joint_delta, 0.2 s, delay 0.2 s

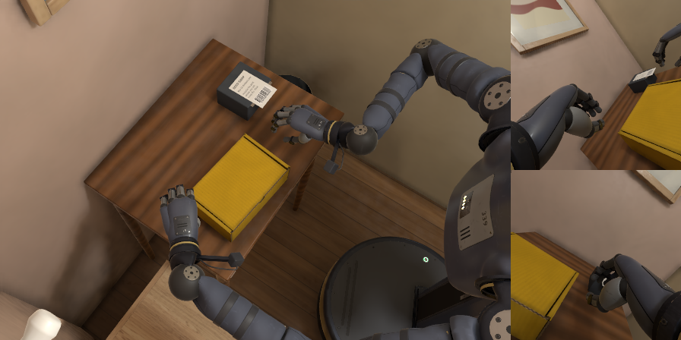R joints 31 50 -62 127 -18 -84 91, 522 -225 125, 52 -8 -85, 79 -33 52, 27, tips 15 26 124, 21 67 125, 4 69 125, -13 70 121, -27 72 109. L joints 56 19 -43 56 -70 52 111, 696 32 187, 22 -57 -79, -29 73 -62, 12, tips 15 -33 125, 21 -60 125, 4 -60 125, -12 -61 122, -28 -63 110. Torso joints 719. Base. Camera 493 411 1264, 6 -41 -91, -98 -21 3

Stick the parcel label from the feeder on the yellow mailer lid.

R452568496430388583583503t500498500i500502500m500500500r500500500l500500500 L501500500501499500501499t500499499i500500500m500500500r500501500l500500500 B500500500
